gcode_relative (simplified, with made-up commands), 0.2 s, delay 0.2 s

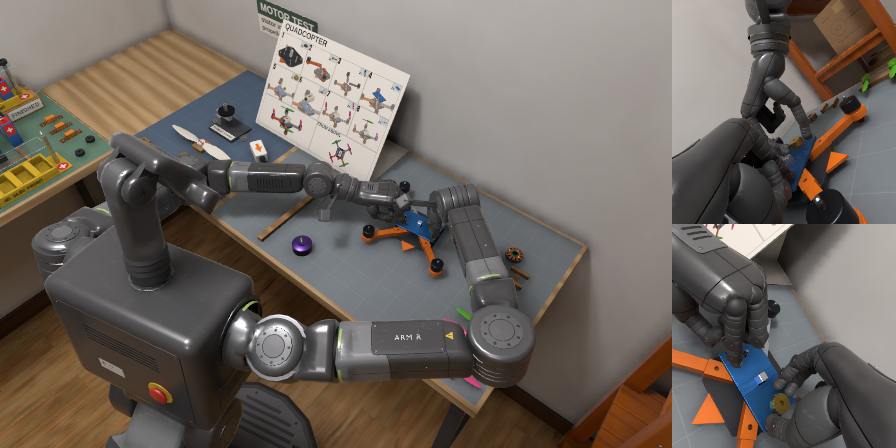R 541 -341 43, 0 0 -100, 95 32 0, 26, tips 15 26 124, 23 68 126, 6 67 125, -10 41 65, -22 39 59. L 535 -265 34, 16 -58 -80, -21 77 -60, 0, tips 21 -44 80, 17 -51 125, 6 -43 74, -10 -40 66, -22 -38 60. Base. Camera -240 -455 935, 59 28 -76, 42 -91 0

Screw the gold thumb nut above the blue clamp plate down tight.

T1 G91 G1 X0.4 Y0.2 Z0.2 A0.0 B0.0 C18.7 S26.3
T2 M100 (index) 0.4 1.1 -0.3
